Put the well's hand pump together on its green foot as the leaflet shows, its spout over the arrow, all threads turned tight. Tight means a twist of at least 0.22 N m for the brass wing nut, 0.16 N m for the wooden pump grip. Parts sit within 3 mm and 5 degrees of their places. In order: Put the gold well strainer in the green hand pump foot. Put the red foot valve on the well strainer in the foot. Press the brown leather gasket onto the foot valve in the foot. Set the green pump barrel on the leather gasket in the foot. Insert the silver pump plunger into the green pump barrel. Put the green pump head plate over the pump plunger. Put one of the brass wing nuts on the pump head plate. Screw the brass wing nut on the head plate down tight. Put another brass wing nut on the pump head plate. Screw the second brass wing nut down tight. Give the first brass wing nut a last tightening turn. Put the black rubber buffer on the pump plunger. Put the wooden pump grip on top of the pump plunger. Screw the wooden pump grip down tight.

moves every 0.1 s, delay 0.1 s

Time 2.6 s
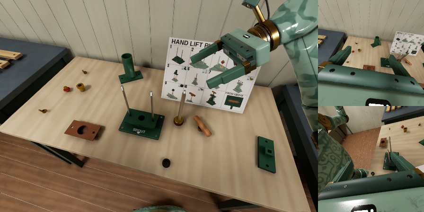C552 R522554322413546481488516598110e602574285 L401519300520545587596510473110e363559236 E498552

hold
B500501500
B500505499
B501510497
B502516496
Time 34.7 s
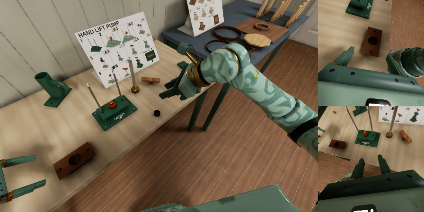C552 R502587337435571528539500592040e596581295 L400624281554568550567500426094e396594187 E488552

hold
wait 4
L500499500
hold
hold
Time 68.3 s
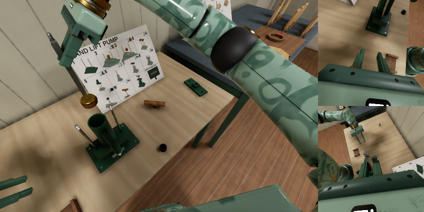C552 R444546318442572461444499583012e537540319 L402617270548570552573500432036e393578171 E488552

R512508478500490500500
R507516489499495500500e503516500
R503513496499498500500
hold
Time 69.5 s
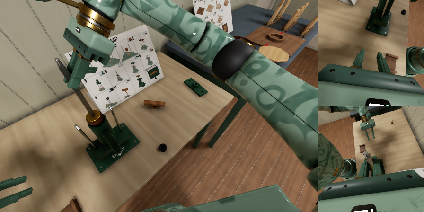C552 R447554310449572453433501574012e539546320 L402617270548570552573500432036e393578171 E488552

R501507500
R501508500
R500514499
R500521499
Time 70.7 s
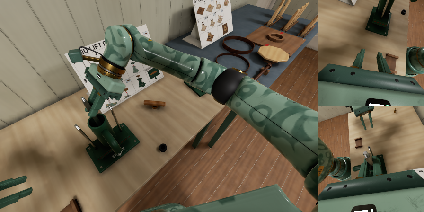C552 R448583310449572453433501574012e543562316 L402617270548570552573500432036e393578171 E488552

R500505499
hold
hold
hold
R500501500500500500520
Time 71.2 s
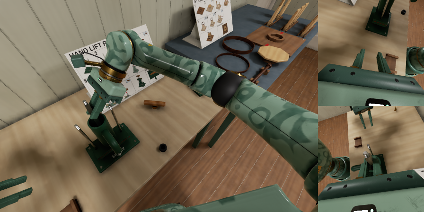C552 R448585310449572453433501574012e543564316 L402617270548570552573500432036e393578171 E488552

hold
hold
hold
hold
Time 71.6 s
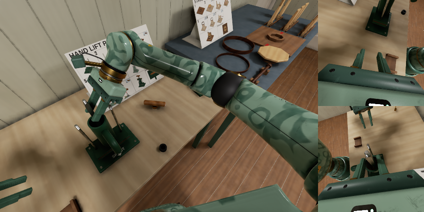C552 R448586310449572453433501574032e543564316 L402617270548570552573500432036e393578171 E488552

hold
hold
hold
hold
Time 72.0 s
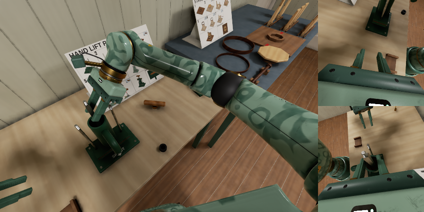C552 R448586310449572453433501574032e543564316 L402617270548570552573500432036e393578171 E488552

R501500499
R501499500
R506489505
R512476511
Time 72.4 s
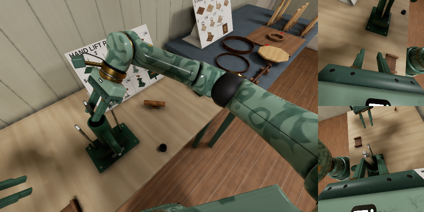C552 R448585311449572453433501574032e543564316 L402617270548570552573500432036e393578171 E488552

R521469518500503500500
R528470524500506500500
R534486529500510500500
R536504530500515500522
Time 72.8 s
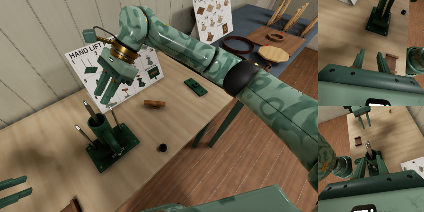C552 R460573321445572458440500580032e554558319 L402617270548570552573500432036e393578171 E488552

R537517529500518500500
R536519529500519500500e540519489
R536520529500519500500e537519487
R536521529500519500500
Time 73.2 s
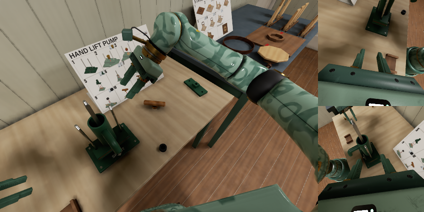C552 R473580332436572473461500592054e567564317 L402617270548570552573500432036e393578171 E488552

R536521529500519500500
R537520530500519500500
R537521529500518500500
R537521529500518500500
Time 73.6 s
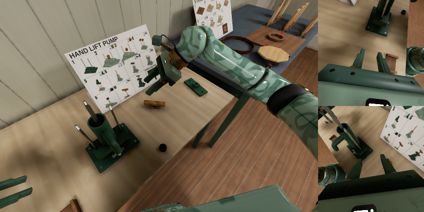C552 R491590346430572494491500600054e585570308 L402617270548570552573500432036e393578171 E488552

R537520530501519500500
R537520530501519499500
R538521529500519500500
R538521529500519500500
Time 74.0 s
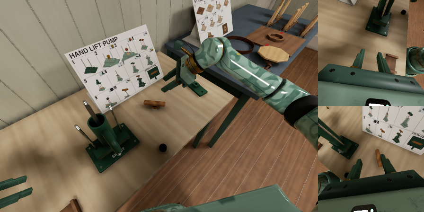C552 R504598357431572511515500599054e593573303 L402617270548570552573500432036e393578171 E488552

R539521529500519500500
R538520529501519500500e510509486
R539520529501519500500
R539521529500519500500
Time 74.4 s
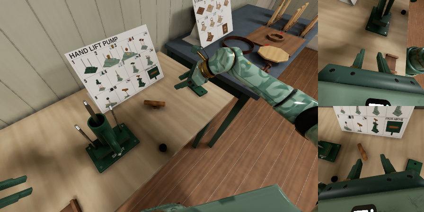C552 R521607370436571529542500591054e599576297 L402617270548570552573500432036e393578171 E488552

R539521529500519500500
R539521529500519500500
R539520529501520499500
R539520528501519499500
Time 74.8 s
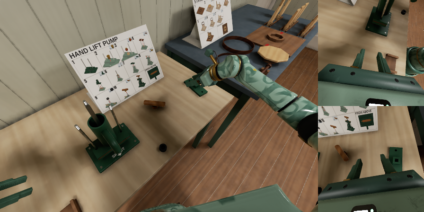C552 R538615383446571546565501576054e601578293 L402617270548570552573500432036e393578171 E488552

R538519527500518500500
R535518525500517500500
R523512516501512500500
R509504506
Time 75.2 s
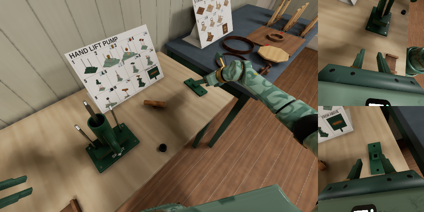C552 R554624394460571558583501556054e599581293 L402617270548570552573500432036e393578171 E488552

R501500501
hold
hold
hold
hold
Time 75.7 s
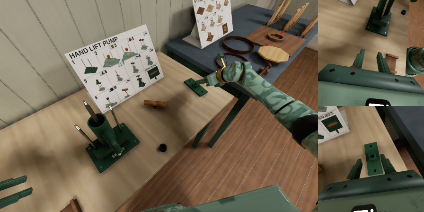C552 R554624394461571559583500555054e599581293 L402617270548570552573500432036e393578171 E488552

R499499500
hold
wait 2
R497510505500501500500
R494521510
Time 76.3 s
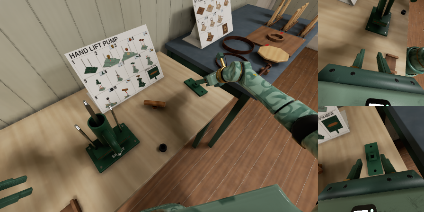C552 R554624394461571559583500555054e598581293 L402617270548570552573500432036e393578171 E488552

R492525512
R493522512
R494519509
R495516507
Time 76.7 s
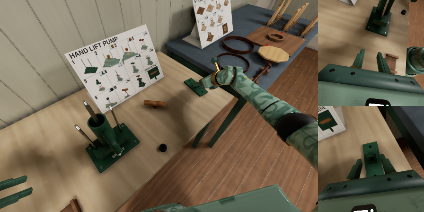C552 R551634400461571559584500555054e588584298 L402617270548570552573500432036e393578171 E488552

R497510504
hold
hold
hold
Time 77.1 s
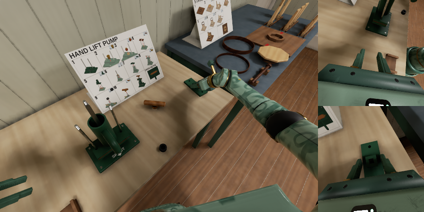C552 R550638401461571559584500555054e585584299 L402617270548570552573500432036e393578171 E488552

hold
hold
hold
R501499500
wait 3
R500500500500501500460
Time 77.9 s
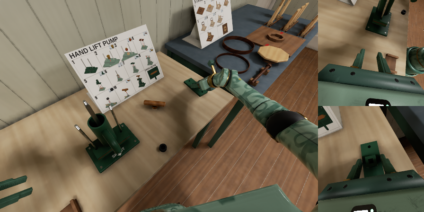C552 R550638401461571559584500555054e585584299 L402617270548570552573500432036e393578171 E488552

R500500500500501500460
R500499500500500500460
R500499500500500500470
hold
hold
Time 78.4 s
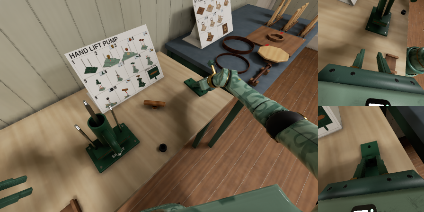C552 R550638401462571559584500554030e585584299 L402617270548570552573500432036e393578171 E488552

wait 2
R498483499500499500500
R494468497500497500500
R482456491501492500500
R470456482501488500500e512493500
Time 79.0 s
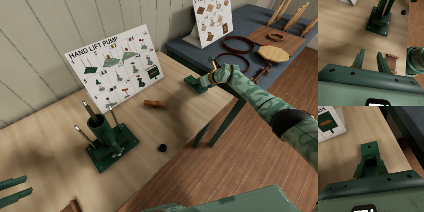C552 R548630400460571558582500557030e588582299 L402617270548570552573500432036e393578171 E488552

R461458478500484501500
R457462476500482501500
R456464476501482501500
R455465475501482501500
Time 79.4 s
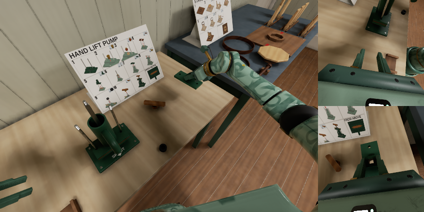C552 R530613389447572545565500576030e592578300 L402617270548570552573500432036e393578171 E488552

R455465474501481501500
R456465474500481501500
R457464474500482501500
R457464474501482501500
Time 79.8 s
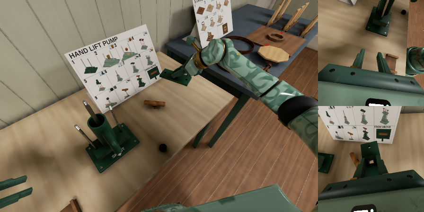C552 R514602380438572531545500589030e590574304 L402617270548570552573500432036e393578171 E488552

R456464473501481501500
R457464474500482501500
R457464474500482501500
R458465473500482501500
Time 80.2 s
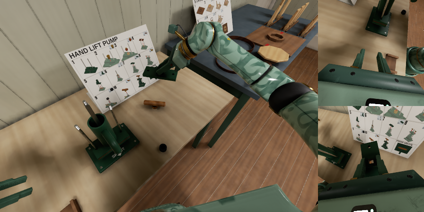C552 R496588370432572514521500598030e583568310 L402617270548570552573500432036e393578171 E488552

R458465473501482501500
R459465473501482501500e467483514
R460466473500482501500
R461467471500482501500
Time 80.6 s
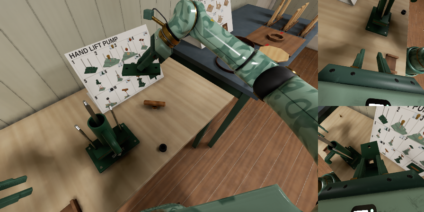C552 R478575358430571496494500600030e571561317 L402617270548570552573500432036e393578171 E488552

R463469467500482501500
R465471463500481500500
R469473458500481501500
R472476454500482501500
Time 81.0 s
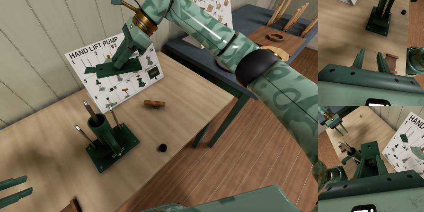C552 R462563344434571476466501594030e557552320 L402617270548570552573500432036e393578171 E488552

R476480450500482501500
R480483448500482500500
R483487451500483501500e478498497
R485491456500485501500
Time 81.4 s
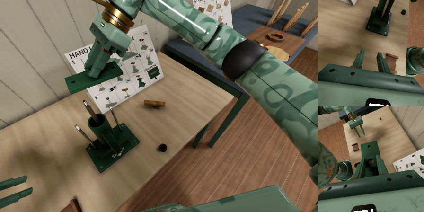C552 R452556323443572460443500582030e546547321 L402617270548570552573500432036e393578171 E488552

R491504471500491501500
R496513486500496500500
R500512497
hold
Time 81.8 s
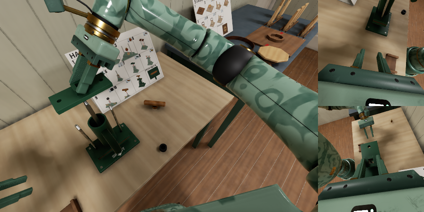C552 R448559312448571453433500574030e541549319 L402617270548570552573500432036e393578171 E488552

hold
hold
R501500497
R500503494500500501500
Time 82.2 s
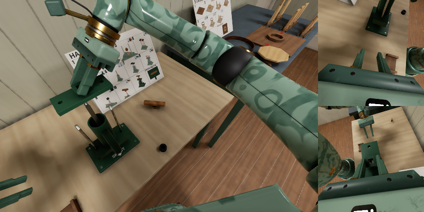C552 R448560312448572453433500575030e541550319 L402617270548570552573500432036e393578171 E488552

R499504493
R499504494
R500505496
R501507498
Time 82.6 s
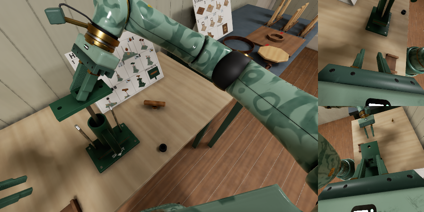C552 R448563310448571453433500575030e541552319 L402617270548570552573500432036e393578171 E488552

R501507500
R501507500
R501508499
R501509499
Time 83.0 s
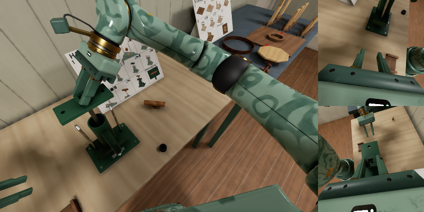C552 R448567310448571453433500575030e541554318 L402617270548570552573500432036e393578171 E488552

R501513499
R501517500
R501519500
R501518500
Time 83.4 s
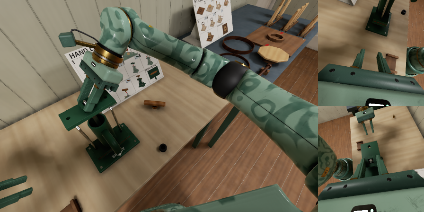C552 R448575310447571453433500575030e543559317 L402617270548570552573500432036e393578171 E488552

R502510499
hold
hold
hold
hold
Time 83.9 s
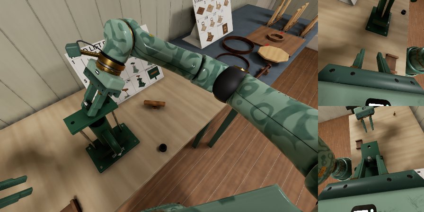C552 R448578310448571453433500575030e543561317 L402617270548570552573500432036e393578171 E488552

R500498500
R500499501499501500500
R501502501
R501505500
R501507499
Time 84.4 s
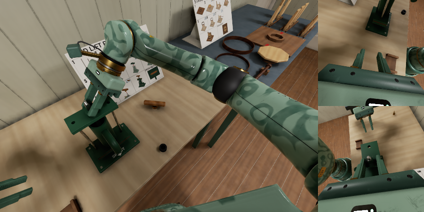C552 R448580310447571453434500575030e543561317 L402617270548570552573500432036e393578171 E488552

R501506499
R501506500
R501506500
R501507500
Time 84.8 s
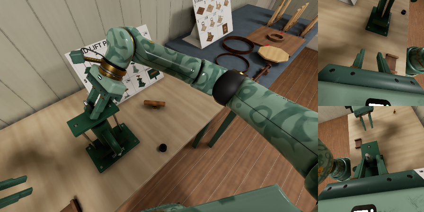C552 R448583310447571453434500575030e544563316 L402617270548570552573500432036e393578171 E488552

R501507499
R501506499
R501505499
R501503500
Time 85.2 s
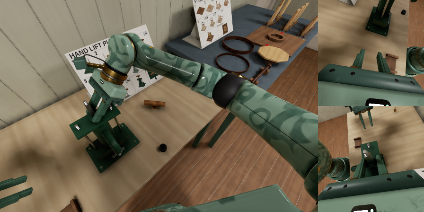C552 R448587310447571453434500575030e544565315 L402617270548570552573500432036e393578171 E488552

hold
hold
R500500500500500500516
hold
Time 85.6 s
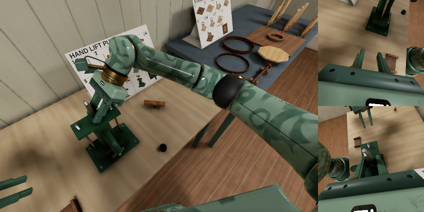C552 R448588310447571453434500575032e544566315 L402617270548570552573500432036e393578171 E488552

hold
hold
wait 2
R507487505e503496502 L493501489496499503500
R514475511 L485503477492497506500
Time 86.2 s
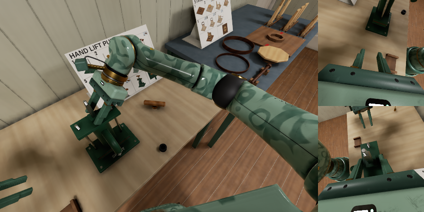C552 R448587310447571453434500575046e544566315 L401617270548571552573500432036e393578171 E488552

R524469515500501500500 L479505468490496508500
R532472515500503500500 L476506463488496509500
R540490511500506499500 L474506461487496510500e506483484
R545509506501509499508 L474505460486496510500e510490486
